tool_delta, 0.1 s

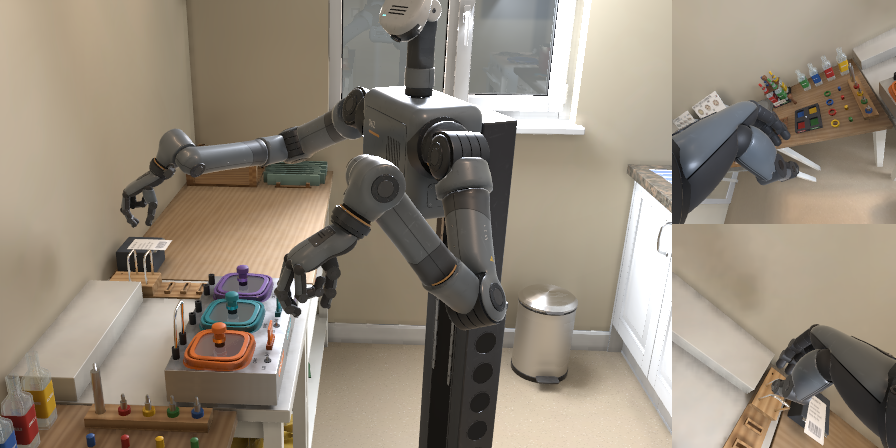R -500 663 1714, 0 100 0, -100 0 -1, 18, tips 17 29 124, 25 64 125, 6 64 125, -13 41 67. L -38 527 1007, 0 100 1, 93 0 36, 36, tips 17 -20 124, 26 -73 124, 6 -73 124, -13 -40 67. Base. Camera 1767, 0 36 93, 100 -1 0

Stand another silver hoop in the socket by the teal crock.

R461529527499500500501t500500500i500500500m500500500r500500500 L500500500500500500501t500500500i500500500m500499500r500500500 B500500500
